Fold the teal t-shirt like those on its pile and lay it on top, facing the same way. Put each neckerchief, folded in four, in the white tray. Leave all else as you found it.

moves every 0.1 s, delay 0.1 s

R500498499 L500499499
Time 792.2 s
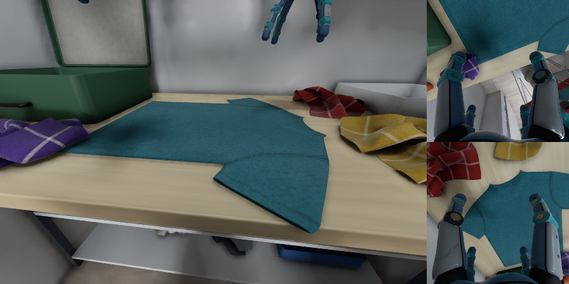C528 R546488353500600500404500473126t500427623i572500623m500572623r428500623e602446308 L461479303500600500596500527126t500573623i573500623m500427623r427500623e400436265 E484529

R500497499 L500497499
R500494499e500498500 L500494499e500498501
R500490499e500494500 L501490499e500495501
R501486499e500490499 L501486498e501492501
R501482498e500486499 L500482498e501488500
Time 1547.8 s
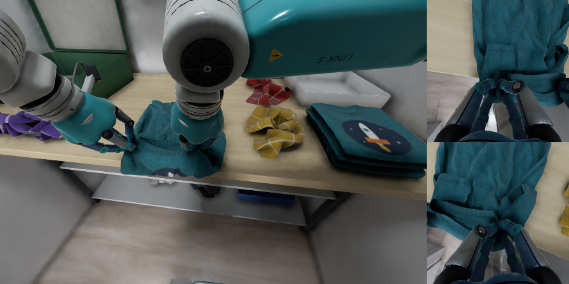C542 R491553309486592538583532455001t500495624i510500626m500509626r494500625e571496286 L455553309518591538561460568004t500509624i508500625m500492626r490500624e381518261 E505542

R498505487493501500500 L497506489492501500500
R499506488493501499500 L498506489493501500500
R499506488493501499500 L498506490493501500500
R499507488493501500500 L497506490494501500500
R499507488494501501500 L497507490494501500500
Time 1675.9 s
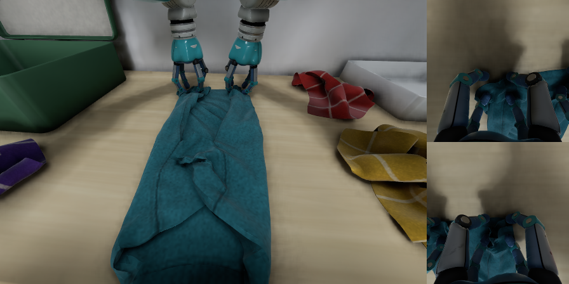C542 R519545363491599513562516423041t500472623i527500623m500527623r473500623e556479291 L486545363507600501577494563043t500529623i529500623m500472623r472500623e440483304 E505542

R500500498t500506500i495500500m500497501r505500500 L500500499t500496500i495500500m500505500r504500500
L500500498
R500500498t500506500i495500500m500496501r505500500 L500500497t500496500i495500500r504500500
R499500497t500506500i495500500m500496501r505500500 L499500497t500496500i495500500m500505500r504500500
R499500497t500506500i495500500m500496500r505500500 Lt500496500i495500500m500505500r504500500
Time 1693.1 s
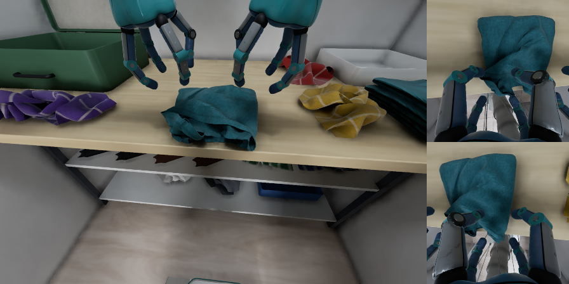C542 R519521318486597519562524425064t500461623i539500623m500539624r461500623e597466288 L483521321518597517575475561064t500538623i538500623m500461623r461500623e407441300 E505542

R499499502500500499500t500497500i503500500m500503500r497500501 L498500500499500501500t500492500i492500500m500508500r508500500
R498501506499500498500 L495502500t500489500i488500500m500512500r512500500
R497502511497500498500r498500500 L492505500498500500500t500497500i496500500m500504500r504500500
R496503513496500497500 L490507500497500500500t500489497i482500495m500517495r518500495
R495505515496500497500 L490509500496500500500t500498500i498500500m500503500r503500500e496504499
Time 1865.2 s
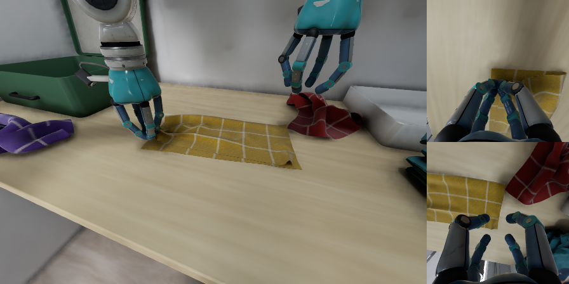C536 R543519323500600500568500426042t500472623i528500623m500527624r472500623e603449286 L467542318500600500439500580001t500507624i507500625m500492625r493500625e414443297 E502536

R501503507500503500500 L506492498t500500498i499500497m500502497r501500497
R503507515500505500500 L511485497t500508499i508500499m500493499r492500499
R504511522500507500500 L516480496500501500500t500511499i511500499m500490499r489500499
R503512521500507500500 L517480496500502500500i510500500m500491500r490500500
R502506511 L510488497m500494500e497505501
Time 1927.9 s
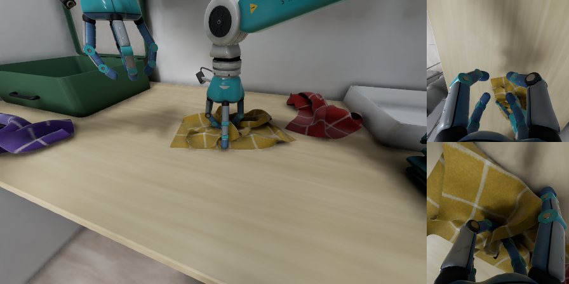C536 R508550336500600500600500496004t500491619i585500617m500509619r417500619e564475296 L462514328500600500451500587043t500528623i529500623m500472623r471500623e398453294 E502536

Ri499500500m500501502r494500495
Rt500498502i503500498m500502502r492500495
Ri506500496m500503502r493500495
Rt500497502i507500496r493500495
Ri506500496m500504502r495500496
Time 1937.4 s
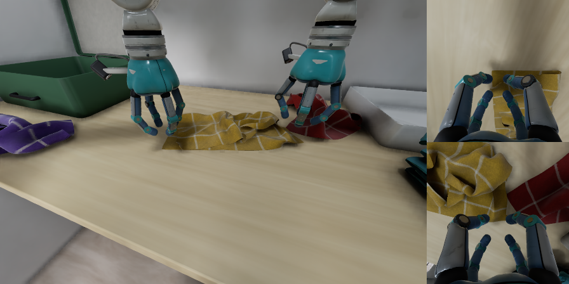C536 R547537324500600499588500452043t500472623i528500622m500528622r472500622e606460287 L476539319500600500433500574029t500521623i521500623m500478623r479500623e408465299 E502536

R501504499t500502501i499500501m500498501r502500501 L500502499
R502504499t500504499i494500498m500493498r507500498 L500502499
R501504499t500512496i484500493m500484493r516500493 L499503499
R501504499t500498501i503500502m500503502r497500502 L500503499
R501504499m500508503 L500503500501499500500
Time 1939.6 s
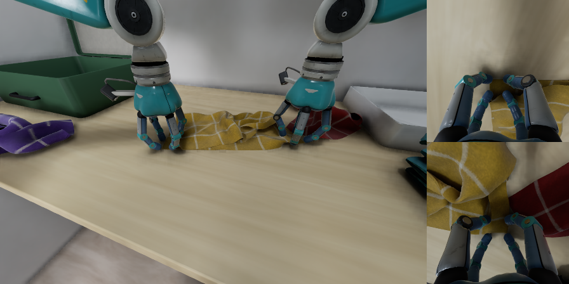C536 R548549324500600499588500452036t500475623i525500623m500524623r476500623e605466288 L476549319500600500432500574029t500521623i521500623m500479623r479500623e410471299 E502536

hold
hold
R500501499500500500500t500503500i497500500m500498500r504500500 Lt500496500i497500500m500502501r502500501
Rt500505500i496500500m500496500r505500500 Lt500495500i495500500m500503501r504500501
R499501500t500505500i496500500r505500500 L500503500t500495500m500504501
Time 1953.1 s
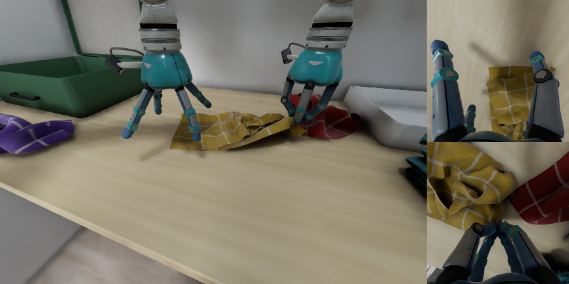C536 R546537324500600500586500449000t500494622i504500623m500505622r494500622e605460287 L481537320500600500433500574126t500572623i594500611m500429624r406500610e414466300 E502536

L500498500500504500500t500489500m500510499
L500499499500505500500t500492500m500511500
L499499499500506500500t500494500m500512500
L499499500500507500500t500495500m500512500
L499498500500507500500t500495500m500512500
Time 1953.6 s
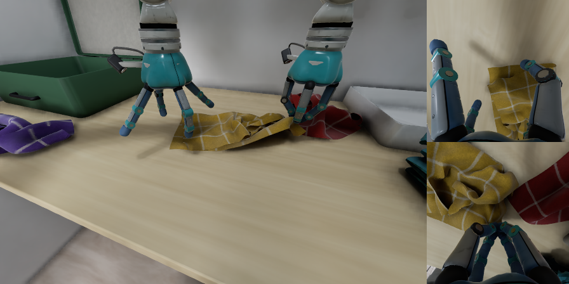C536 R546537324500600500586500449000t500494622i504500623m500505622r494500622e605460287 L481537321500600500440500580094t500555623i594500610m500448623r404500609e414466300 E502536

L500498500500507500500t500493500m500512500
L500499500500507500500t500492500m500512500
L500499500500507500500t500492500m500512500
L499499500500507500500t500492500m500511500
L499498500500507500500t500492500m500505500
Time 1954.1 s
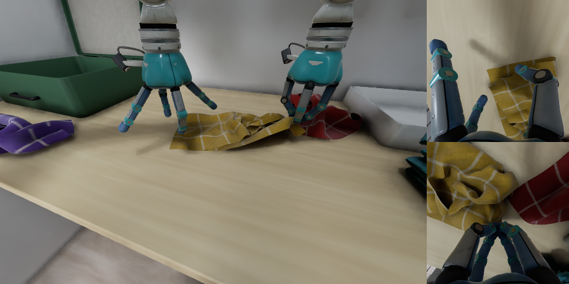C536 R546537324500600500586500449000t500494622i504500623m500505622r494500622e605460287 L481537321500600500451500587066t500545623i594500610m500465623r404500609e414466300 E502536

L499498500500507500500t500488500m500505500
L500498500500507500500t500488500
L500499500500507500500t500495499i501500499m500510498r501500500
L500499499501507500500t500498500i502500498m500501500r500500499
L499499499501507500500t500497500r499500499
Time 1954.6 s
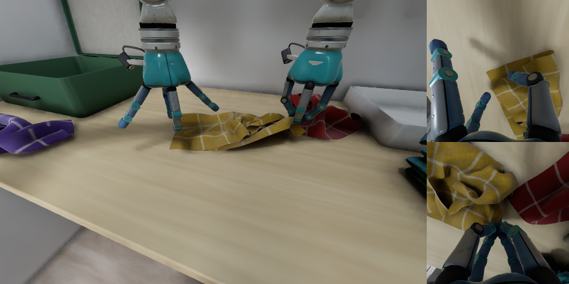C536 R546537324500600500586500449000t500494622i504500623m500505622r494500622e605460287 L481537322500600500463500593044t500532623i594500610m500474623r405500610e413466300 E502536

L499498500500507500500t500497500r498500498
L500498500500507500500i503500497r498500498
L500499500500507500500r497500497
L500499500500507500500
L499499499500507500500r497500497
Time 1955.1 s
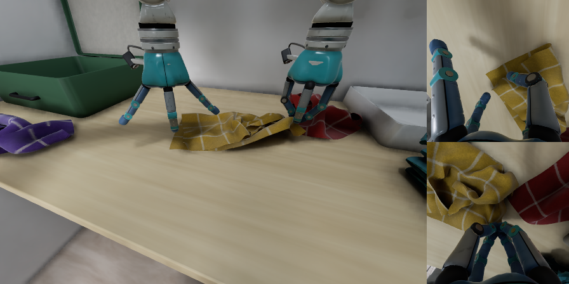C536 R546537324500600500586500449000t500494622i504500623m500505622r494500622e605460287 L480537322500600500476500597043t500529623i594500610m500472623r407500611e413466300 E502536

L499498499500507500500i502500498
L499498500500507500500
L500498500500507500500
L500499500500507500500i503500497
L500499500500507500500
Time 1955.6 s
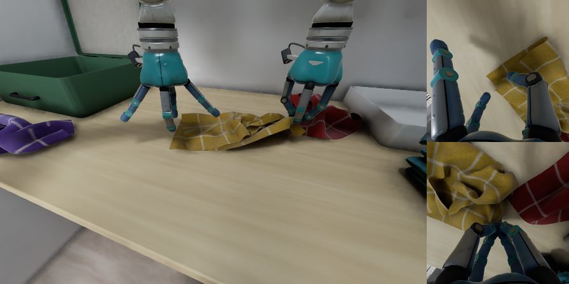C536 R546537324500600500586500449000t500494622i504500623m500505622r494500622e605460287 L480537322500600500490500599043t500529623i594500610m500472623r408500612e413466300 E502536

L499499500500507500500i502500498
L499498499500506500500
L500498499500506500500
L500499500500505500500
L500499500500503500500
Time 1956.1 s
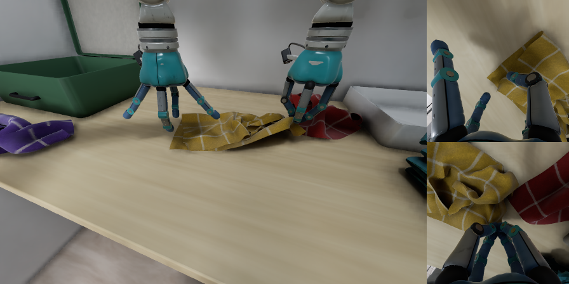C536 R546537324500600500586500449000t500494622i504500623m500505622r494500622e605460287 L480537322500600500502500600043t500529623i594500611m500472623r408500612e413466300 E502536

L500499499500502500500i502500498
hold
L500498499
Li502500498
hold
L500500499i502500498
L499503499i504500496
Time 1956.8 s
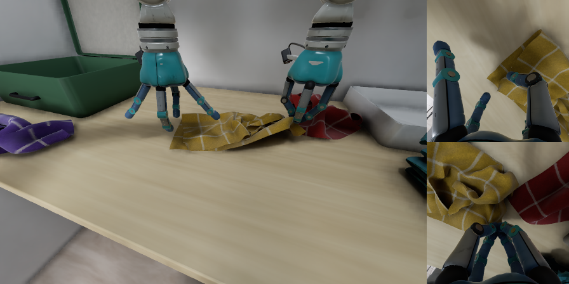C536 R546537324500600500586500449000t500494622i504500623m500505622r494500622e605460287 L480537322500600500504500600043t500529623i592500612m500472623r408500612e413466300 E502536

L499506499
L500508500
L500510500
L499511500
L499511500
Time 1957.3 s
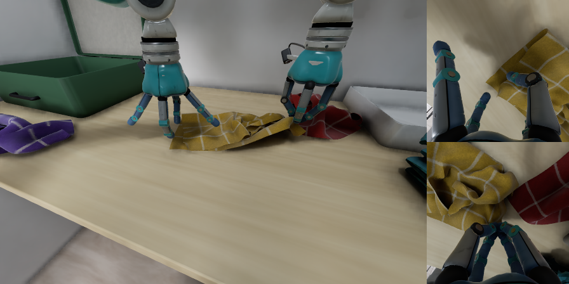C536 R546537324500600500586500449000t500494622i504500623m500505622r494500622e605460287 L480542323500600500504500600043t500529623i592500612m500472623r408500612e413469300 E502536

L500511499
L500510499
L500509499501500500500
L500507499
L500505499
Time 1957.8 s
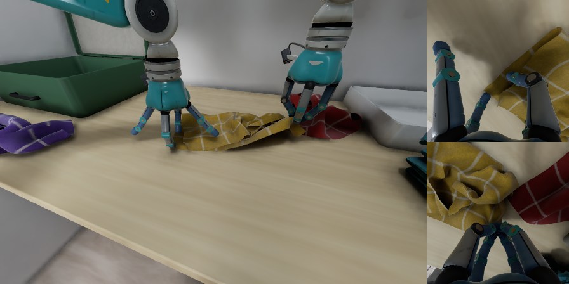C536 R546537324500600500586500449000t500494622i504500623m500505622r494500622e605460287 L480548323500600500504500600043t500529623i592500612m500472623r408500612e414473300 E502536

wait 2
Lt500498500m500502500
Lt500495500m500504500
hold
Lt500495500m500504500
Lt500496500m500504500
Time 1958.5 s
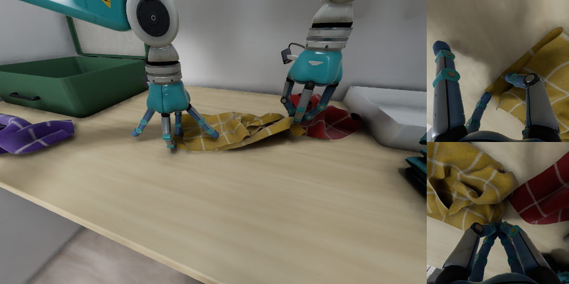C536 R546537324500600500586500449000t500494622i504500623m500505622r494500622e605460288 L480549323500600500504500600037t500525623i592500612m500475623r408500612e414473300 E502536

L499501499t500496500
Lt500496500m500503501
Lt500496501m500503501
Lt500496501m500504501
Lt500495500m500504500
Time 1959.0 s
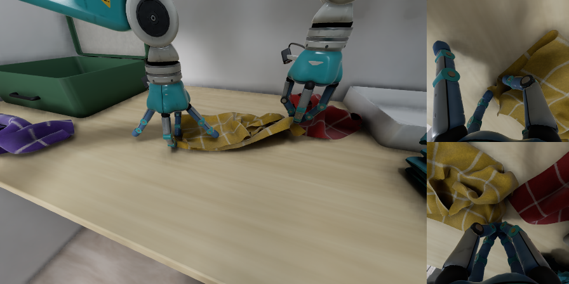C536 R546537324500600500586500449000t500494622i504500623m500505622r494500622e605460288 L480549323500600501504499600026t500519623i592500612m500479623r408500612e414473300 E502536

Lt500494500m500505500
Lt500494500m500505500
Lt500495500m500504500
Lt500495500m500505500
Lt500495500m500505500
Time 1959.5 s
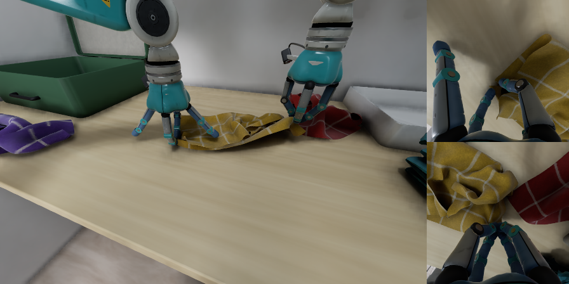C536 R546537324500600500586500449000t500494622i504500623m500505622r494500622e605460288 L480549323500600501504499600012t500511623i592500612m500486623r408500612e414473300 E502536

Lt500495500
Lt500495500m500504500
Lt500494499m500504500
Lt500499499m500505500
Lt500498499m500502500
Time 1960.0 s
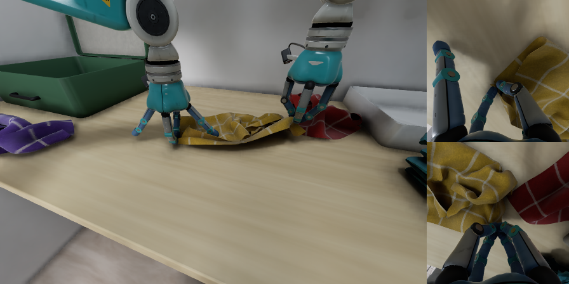C536 R546537324500600500586500449000t500494622i504500623m500505622r494500622e605460288 L480549323500600501504499600002t500505624i592500612m500490623r408500612e414473300 E502536

Lt500488493i503500497m500514492r497500498
Lt500478485i501500499m500526479r499500500
Lt500471476i498500502m500535466r503500502
Lt500475479i496500503m500532470r506500505
Li496500503m500531471r506500504
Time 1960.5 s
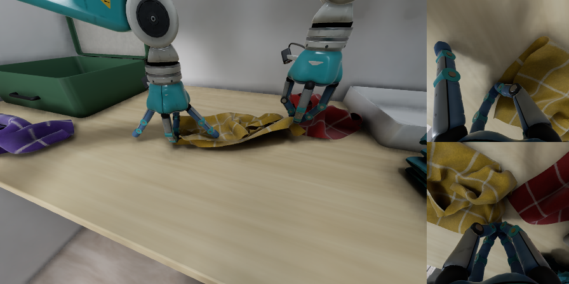C536 R546537324500600500586500449000t500494622i504500623m500505622r494500622e605460287 L480549323500600500504500600000t500501622i591500613m500496620r408500612e414473300 E502536

Li496500503r503500502
Li496500503r502500501
Li497500502r505500503
hold
Lr505500503
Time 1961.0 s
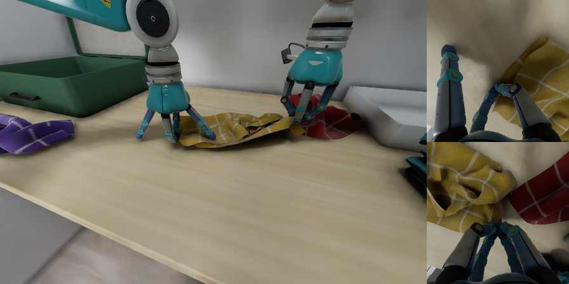C536 R546537324500600500586500449000t500494622i504500623m500505622r494500622e605460288 L480549323500600500504500600000t500502622i585500617m500495621r415500617e414473300 E502536

Lr504500502
hold
Lr502500501
Lr502500501
Lr502500501
Lr502500501
hold
hold
Lr501500500
hold
Lr501500500
Lr501500500
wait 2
L500498499
L500494499
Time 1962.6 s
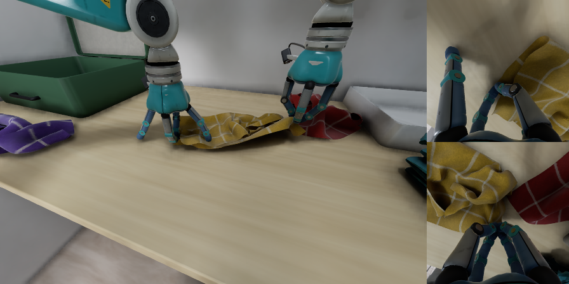C536 R546537324500600500586500449000t500494622i504500623m500505622r494500622e605460288 L480549323500600500504500600000t500502622i582500619m500495621r424500621e414473300 E502536

L501490500
L501486500
L501483500
L501482500t500475478
L501484499
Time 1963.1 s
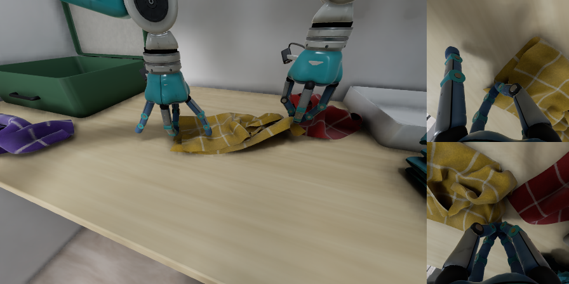C536 R546537324500600500586500449000t500494622i504500623m500505622r494500622e605460287 L480544323500600500504500600000t500502622i583500619m500496621r425500622e414470300 E502536

L501485499
L500488500
L500491500
Lt500477481i501500500m500528475r503500501
Lt500483487i498500501m500521483r506500502
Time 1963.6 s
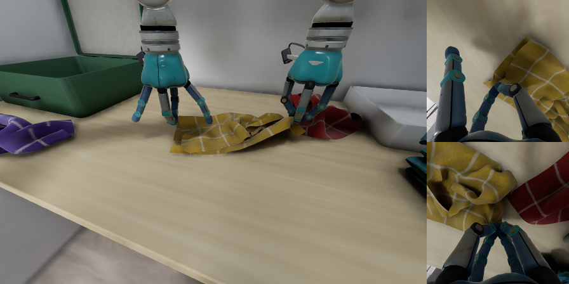C536 R546537324500600500586500449000t500494622i504500623m500505622r494500622e605460287 L480537323500600500504500600000t500502622i583500619m500496621r425500622e413467300 E502536

Lt500490492i496500502m500512491r506500502
Lt500497497i495500503m500502498r506500502
Lt500500499i499500500m500498501r499500500
Lt500502500i502500499m500496501r495500499
Lt500512501i507500495m500488502r487500495
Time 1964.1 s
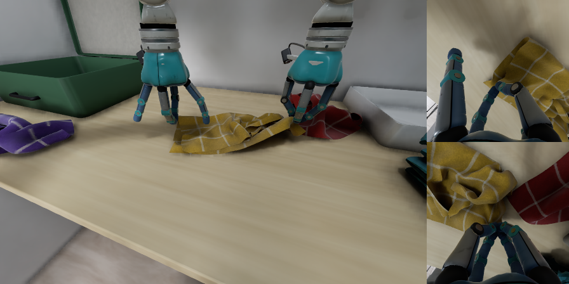C536 R546537324500600500586500449000t500494622i504500623m500505622r494500622e605460287 L480537323500600500504500600000t500504622i580500621m500494621r431500624e413467300 E502536

Lt500520501i515500489m500479502r485500493
Lt500525501m500477502r481500488
Lm500484501r485500490
Lt500509500m500492500r489500492
Lt500502500i505500496
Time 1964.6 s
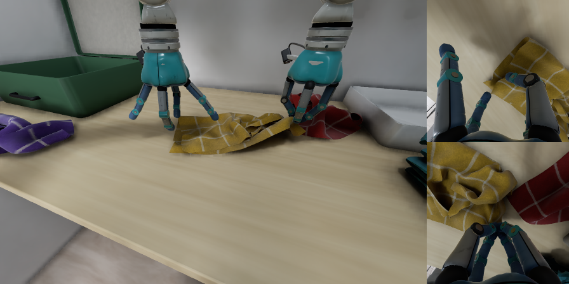C536 R546537324500600500586500449000t500494622i504500623m500505622r494500622e605460287 L480537323500600500504500600044t500529624i588500615m500471624r409500613e413467300 E502536

hold
L500499498m500501500
Lm500501500
L500500498t500499500i503500497
L500500497i503500497m500501500
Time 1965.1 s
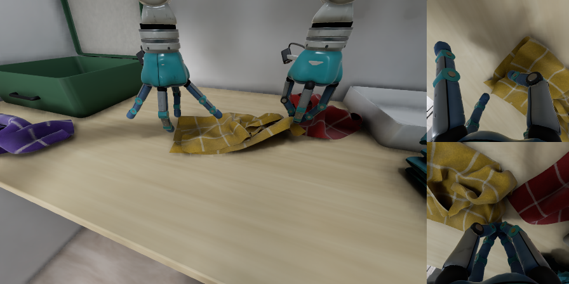C536 R546537324500600500586500449000t500494622i504500623m500505622r494500622e605460287 L480537323500600500504500600048t500531624i591500613m500469623r404500609e413467300 E502536

L499500497
L499500498
L500501498
L500501497
L500500497
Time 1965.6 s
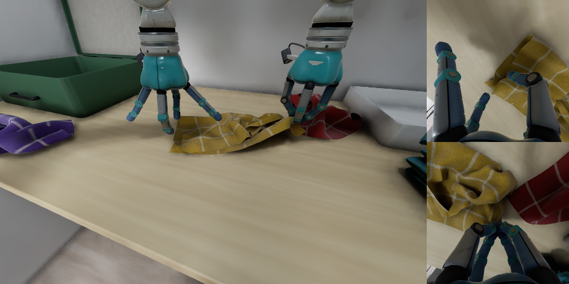C536 R546537324500600500586500449000t500494622i504500623m500505622r494500622e605460287 L480538322500600500504500600046t500530624i591500613m500470623r404500609e413467300 E502536

L499500498
L499500498
L500500497
L500500497
hold
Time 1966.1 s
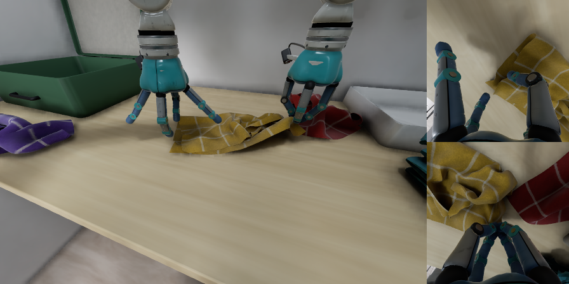C536 R546537324500600500586500449000t500494622i504500623m500505622r494500622e605460287 L480539321500600500504500600046t500530624i591500613m500470623r404500609e413468300 E502536

L499499498
L499499498
hold
L500499499
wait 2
L501501499t500497499i506500495m500503499
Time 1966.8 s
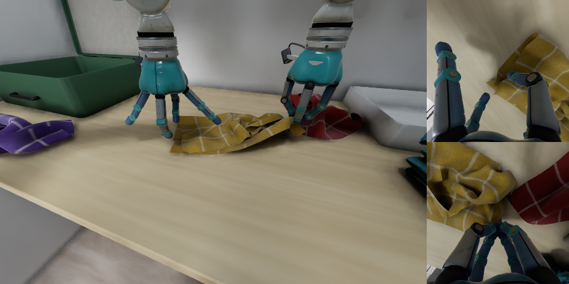C536 R546537324500600500586500449000t500494622i504500623m500505622r494500622e605460287 L480540321500600500504500600046t500530624i591500613m500470623r404500609e412468300 E502536

L501503499t500493498i504500496m500509498r501500501
L501506498t500497499i505500496m500503499r500500499e504501501
L502508498t500494498i501500499m500508497r501500501
L502510499t500502501i502500498m500497501r498500498
L500511499
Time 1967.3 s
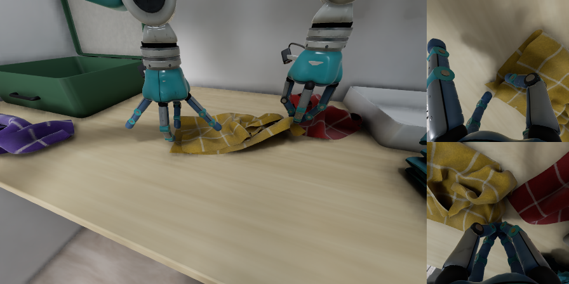C536 R546537324500600500586500449000t500494622i504500623m500505622r494500622e605460287 L481543320500600500504500600033t500524622i595500609m500477621r406500611e413469300 E502536

L499510500
L500509499
L500507499
L500504499
L500501499
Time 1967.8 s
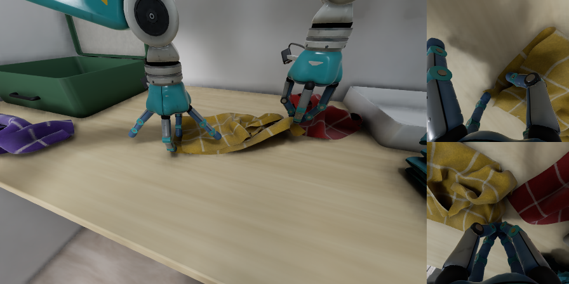C536 R546537324500600500586500449000t500494622i504500623m500505622r494500622e605460287 L480549320500600500504500600041t500527623i596500608m500473623r405500610e414472300 E502536

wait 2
Lt500495500m500504500r498500498
hold
Lt500495500
Lt500495500m500504501
L500500499t500495500
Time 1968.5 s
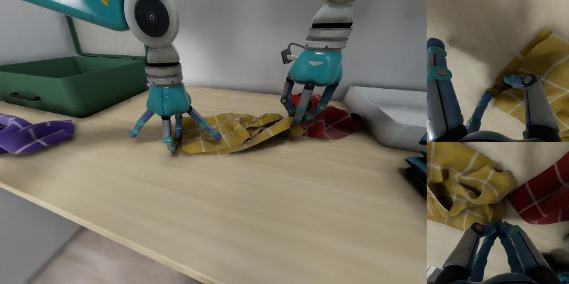C536 R546537324500600500586500449000t500494622i504500623m500505622r494500622e605460288 L480549320500600500504500600032t500522623i596500608m500476623r406500610e414473300 E502536

Lt500495500m500504500
Lt500495500m500504500
Lt500495500m500504500
Lt500495500m500504500
Lt500496500m500504500
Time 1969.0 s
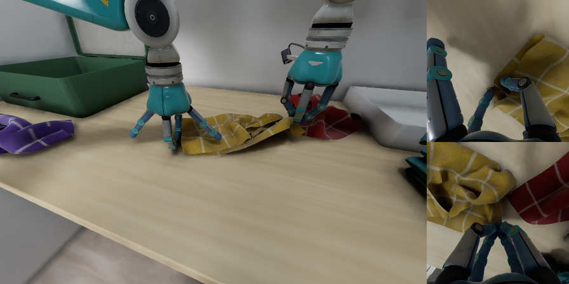C536 R546537324500600500586500449000t500494622i504500623m500505622r494500622e605460288 L481549320500600500504500600019t500514623i596500608m500482623r406500610e414473300 E502536

Lt500496500m500504500
Lt500496500m500504500
Lt500496500m500504500
Lt500496500m500504500
Lt500496500m500504500
